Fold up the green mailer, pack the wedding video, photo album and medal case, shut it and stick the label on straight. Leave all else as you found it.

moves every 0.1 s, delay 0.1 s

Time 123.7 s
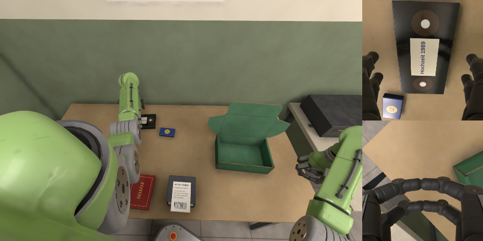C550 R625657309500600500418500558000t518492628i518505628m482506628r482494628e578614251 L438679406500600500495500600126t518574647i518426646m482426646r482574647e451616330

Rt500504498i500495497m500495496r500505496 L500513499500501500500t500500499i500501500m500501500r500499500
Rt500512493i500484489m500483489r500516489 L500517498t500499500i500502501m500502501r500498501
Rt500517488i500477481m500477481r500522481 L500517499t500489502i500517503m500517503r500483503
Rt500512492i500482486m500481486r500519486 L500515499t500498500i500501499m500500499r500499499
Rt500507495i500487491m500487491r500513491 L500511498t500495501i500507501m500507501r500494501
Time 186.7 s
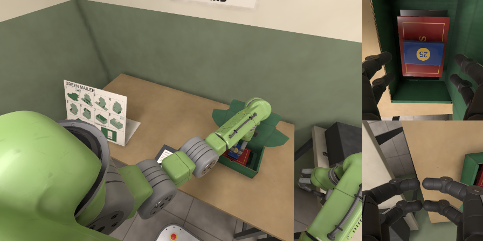C550 R618652296513598515418502558002t518490629i518508628m482508628r482492629e563622233 L572673355500600500551500586093t518555646i518446647m482446646r482555646e512612306

R499498506499494500500t500500499i500500499m500501499r500500499 L493494501t500490500i500510500m500510500r500489500
R498496513499489500500t500488503i500513503m500514503r500486502 L488488504t500489498i500512496m500512496r500487496
R498494521499484501500t500484503i500519504m500520504r500481504 L482482507t500492497i500512492m500512492r500487491
R498494527498479501500t500488502i500515503m500516503r500484503 L477477509499500501500t500495496i500513485m500513485r500487485
R497493531497474501500m500508501r500493501 L472472511t500495495i500512488m500512488r500489488
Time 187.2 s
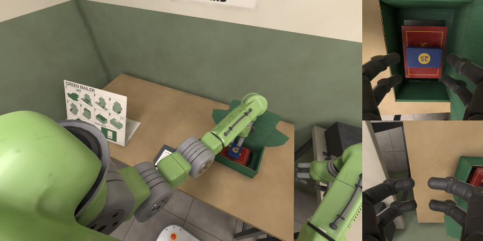C550 R618650303509598515409502540022t518480631i518518630m482520630r482480630e566620238 L566667357500600500551500586065t518542644i518461641m482461641r482538640e509612306

R498492534497471502500t500499500m500501500 L470469512t500493492i500511493m500511493r500489494
R498491535497471502500t500501500r500501500 L468468513498500501500t500488489i500510498m500510498r500490498
R498490535497471501500i500499500 L469468514i500506499m500506499r500495499
R497488536497470500500m500499500r500501500 L471467516t500493495i500505499m500506499r500495499
R497485536497471500500m500499500r500501500 L473467519t500495499m500503500r500497500
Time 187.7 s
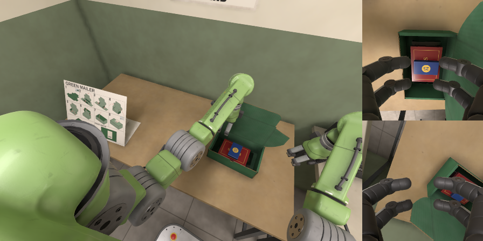C550 R617646322498600510401500486028t518478631i518522631m482523630r482477631e575611254 L551651364499600498551502586036t518529632i518476631m482476631r482524630e502607308

R497483535497471499500m500499500r500501500e507488521 L476467522t500494499i500502500e494470515
R498481535498471498500m500499500r500501500 L481470525t500496499i500503499m500502499r500498499e496468517
R498480536497471499500m500499500e509467538 L487475528t500499500i500501500m500501500r500499500
R497480535497472499500t500501500m500499500r500501500 L496483529i500502500m500502499r500498500
R498484530498475498500m500499500 L508495529t500496498i500507497m500507497r500493497
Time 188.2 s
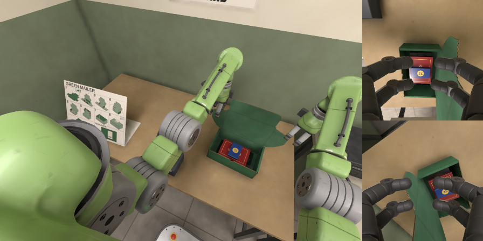C550 R616637342496600501423498436027t518478631i518522631m482522630r482478631e582598274 L541636378499600497551503586027t518523630i518479630m482479630r482520630e499593316

R498491526499478498500 L515505527t500498500i500499500m500499500r500501500
R499504520499483499500 L518511521
R498513513499488499500 L517512514501500500500i500496502m500496502r500504502
R499516504500494499500 L514509509
R499512499 L509505505
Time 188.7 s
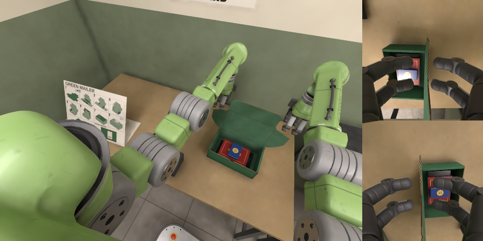C550 R615638353498600496449495414026t518479631i518522631m482521630r482479630e583586286 L549640390498600496551504586026t518521631i518479630m482479630r482521630e506586328

R499506497
hold
hold
hold
L499500498
R499499498
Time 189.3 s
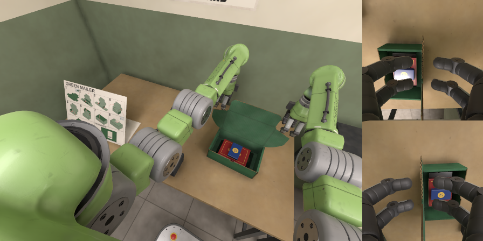C550 R616641354498600497449496414026t518479631i518522631m482521630r482479630e583588286 L551641392498600497551503586026t518521631i518479631m482479631r482521631e508585330

R499498496
R498498495 L499499497
hold
L499499497
hold
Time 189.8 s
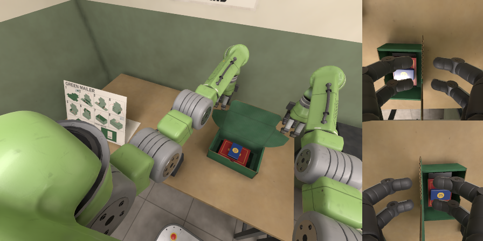C550 R615641353498600497449496414026t518479631i518522631m482521630r482479630e582589286 L551641392498600497551503586026t518521631i518479631m482479631r482521631e507585329

hold
R499505498500499500500 L499505497499500500500
R499513499500498500500 L498512496499499500500
R500519499499497501500 L498518496499498501500
R499522499499497501500 L498522496499498501500
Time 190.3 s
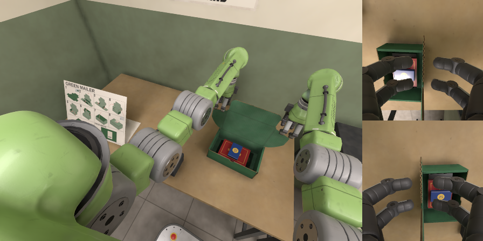C550 R615645353498600496451496413026t518479631i518522631m482521630r482479630e583590286 L551645391498600496550504587026t518521631i518479631m482479631r482521631e508586329

R499523498 L498523497499499500500
R499522497500499500500 L498522497
R498517496 L498516497
R498512496 L498512496
R498506497
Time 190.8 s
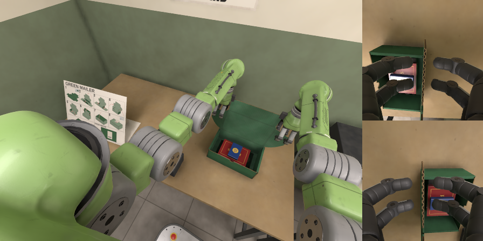C550 R615657353497600495453494412026t518479631i518522631m482521630r482479630e583591286 L551656390498600495549506587026t518521631i518479631m482479631r482521631e508590330

L499501497
hold
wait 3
R498498497 L498498497
R498497497 L497497497
hold
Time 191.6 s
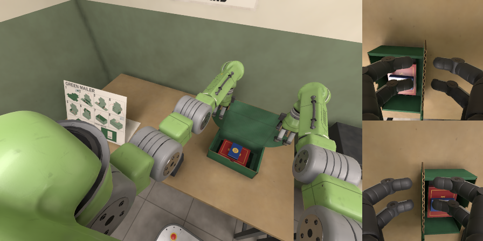C550 R616658353497600495453494412026t518479631i518522631m482521630r482479630e583592286 L551658390498600495549506587026t518521631i518479631m482479631r482521631e508591329

hold
hold
Rt500504500i500495500m500495500r500505500 Lt500493500i500505500m500505500r500495500
hold
Rt500504500i500495500m500495500r500505500 Li500505500m500505500r500495500
Rt500503500i500495500m500495500r500505500 Lt500497500i500505500m500505500r500495500
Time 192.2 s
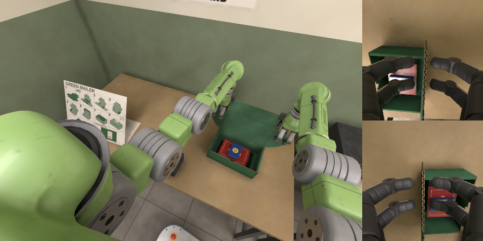C550 R615657353497600495453494412020t518482631i518518631m482518630r482482631e583592286 L550657390498600495549506587018t518516631i518482631m482482631r482518631e507591329

Rt500503500i500495500m500495500r500505500 Li500505500m500505500r500495500
Rt500503500i500495500m500495500r500505500 Lt500498500i500505500m500505500r500495500
Rt500503500i500495500m500495500r500505500 Lt500497500i500505500m500505500r500495500
Rt500504500i500495500m500495500r500505500 Lt500496500i500505500m500505500r500495500
Rt500504500i500495500m500495500r500505500 Lt500496500i500505500m500505500r500495500
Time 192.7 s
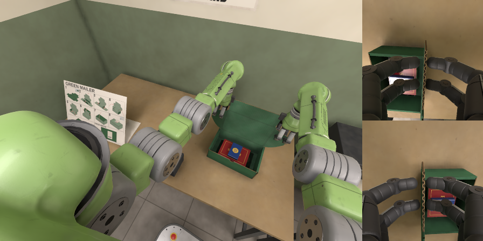C550 R615657353497600495453494412009t518487631i518511631m482511630r482489631e583592286 L550657390498600495549506587007t518512631i518489631m482489631r482511631e507591329

Rt500504500i500495500m500495500r500505500 Lt500496500i500505500m500505500r500500499
Rt500504500i500500499m500501500r500501500 Lt500500499i500501499m500501499r500499499
Rt500505499i500501499r500500499 Lt500494495i500510493m500510493r500488493
Rt500506496i500489493m500489493r500511493 Lt500487490i500519485m500519485r500478485
Rt500511491i500477485m500478485r500521485 Lt500483487i500525479m500525479r500473478
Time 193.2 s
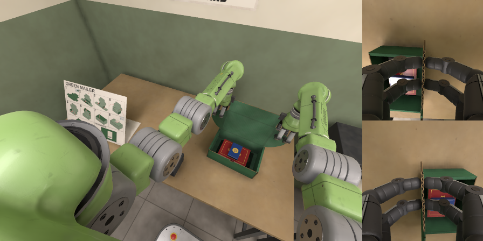C550 R615657353497600495453494412001t518492631i518509631m482509631r482492631e583592287 L550657390498600495549506587000t518509630i518493630m482493630r482508631e507591329

Rt500515487i500471477m500472478r500526479
R498498496i500473478
hold
Rr500527478
hold
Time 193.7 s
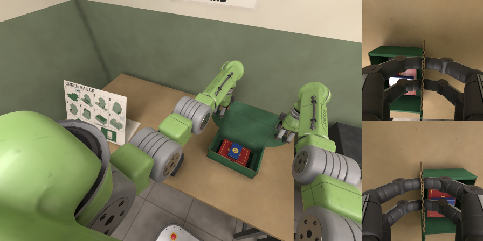C550 R615657353497600495453494412000t518493630i518507630m482507630r482493630e583592286 L550657390498600495549506587000t518508630i518494630m482493630r482508630e507592329

hold
R498499496500503500500 L498498497500497500500
R497498495500506499500 L498498496500494500500
R496498494500510499500 L497498494500490500500
R495499494500513499500 L497498493500487501500
R495498493500515499500 L497498493501485501500
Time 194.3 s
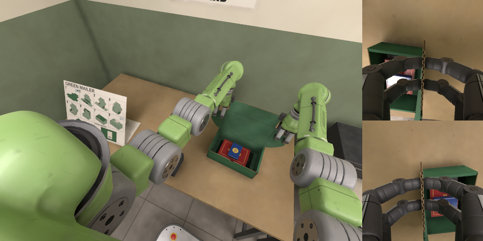C550 R615657352497600495443495418000t518493630i518507631m482507630r482493630e582594285 L550657389498600495539506592000t518508630i518494630m482493630r482508630e507592328

R495498493500517500500 L498498492501483501500
R495498493499518500500 L498498492500482501500
R494498494499518499500 L498498492500482500500
R494499495500518499500 L498498492501483501500
R494499495500518499500 L498498492501483501500
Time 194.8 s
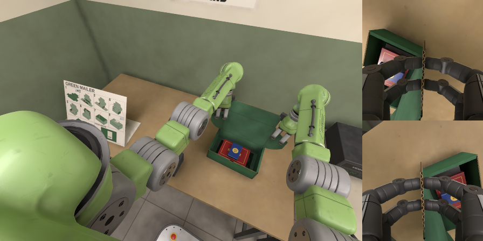C550 R613657350497600496420495441000t518493630i518507631m482507630r482493630e581598283 L549657386498600495507505600000t518508630i518494630m482493630r482508630e506594326

R494498495499518499500 L499498492500482501500e500503499
R494498495499518499500e499498502 L500499492500482501500e501502499
R494499495500518499500e498505500 L501498493500483501500
R493499496500518499500 L500498493501483501500
R493499496499518500500 L500499493501482501500
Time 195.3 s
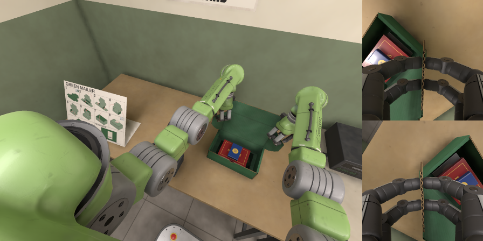C550 R610658349497600497404496471000t518493630i518507631m482507630r482493630e579602281 L550657383498600495475504597000t518508630i518494630m482493630r482508630e505596324

R493498497499518499500 L501498493500482500500
R493499498500518499500 L501498493500482500500
R493499498500518499500 L502498493501483501500
R494498498500518499500 L502498494501483501500
R494498499500518499500 L503498494501482501500
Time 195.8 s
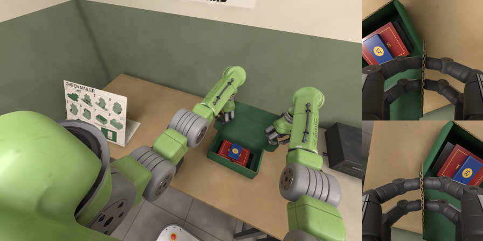C550 R607657348498600497400498505000t518493630i518507631m482507630r482493630e577603280 L551657381499600496444503583000t518508630i518494630m482494630r482508630e505597321

R494499499500517499500 L503498494500482501500
R494499499499517499500 L503499494500483501500
R494499500499518499500 L503498495501484501500
R494499500500517499500 L503498495501484500500
R494499500500515499500 L502498495501486500500e502503500
